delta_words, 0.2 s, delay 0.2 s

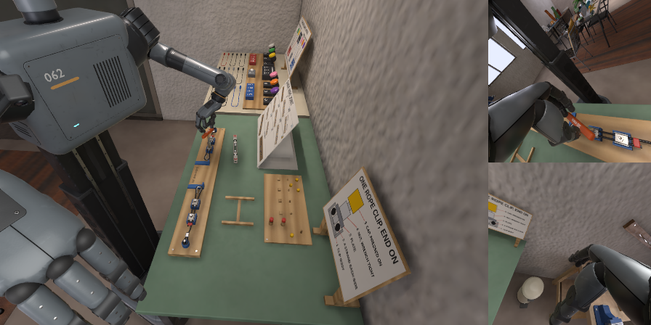R -163 262 107, 0 100 0, 88 0 -47, 96, tips 17 -13 122, 29 106 123, 6 107 125, -18 107 121. L -160 633 916, 1 100 -1, 81 0 59, 29, tips 17 -24 124, 26 -69 125, 6 -69 125, -13 -41 66. Base. Camera 794, 1 68 73, 100 -2 0

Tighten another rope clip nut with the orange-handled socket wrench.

R left 1 L left 1 down 1 near 1 ccw 47t500500500i500500500m500500500r500500500 B500500500
